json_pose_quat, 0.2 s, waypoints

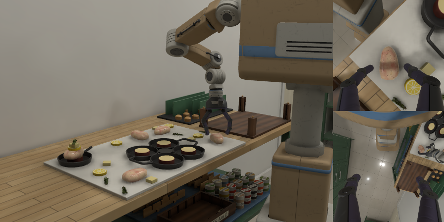R 283 29 536, 0 0 -100, 0 100 0, 126, tips 0 -74 146, 0 74 147. L 204 376 52, -20 -14 -97, -55 83 0, 70, tips 0 44 146, 0 -43 147. Base. Camera -1359 -126 544, 88 42 -24, 43 -90 0
{"right": {"position": [0.283, 0.029, 0.536], "rotation": [0.001, 0.001, -1.000, 0.002], "gripper": 0.126, "thumb": [0.000, -0.074, 0.146], "index": [0.000, 0.074, 0.147]}, "left": {"position": [0.204, 0.376, 0.052], "rotation": [0.119, 0.287, -0.950, 0.037], "gripper": 0.070, "thumb": [0.000, 0.044, 0.146], "index": [0.000, -0.043, 0.147]}, "base": [0.000, 0.000, 0.000]}

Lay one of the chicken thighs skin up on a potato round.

{"right": {"rotation": [0.000, 0.001, -1.000, 0.001]}, "left": {"position": [0.200, 0.377, 0.036], "gripper": 0.048, "thumb": [0.000, 0.032, 0.146], "index": [0.000, -0.031, 0.147]}}
